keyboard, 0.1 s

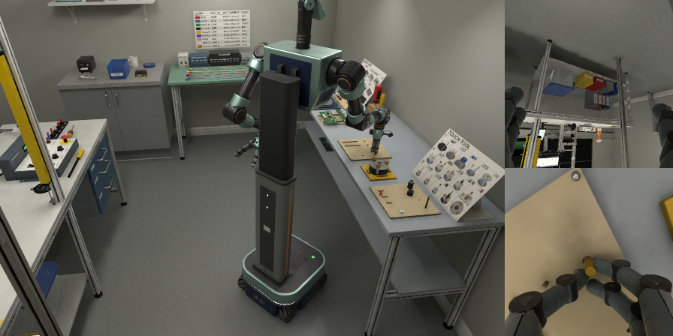R 717 1073 1867, 0 100 0, -33 0 -95, 0, tips 0 -8 145, 12 13 147, -12 4 145. L -51 1083 1785, -59 65 -48, 63 0 -78, 126, tips 0 75 145, 12 -74 147, -12 -74 147. Base. Camera 1964, 0 54 84, 100 1 0

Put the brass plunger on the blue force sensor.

-
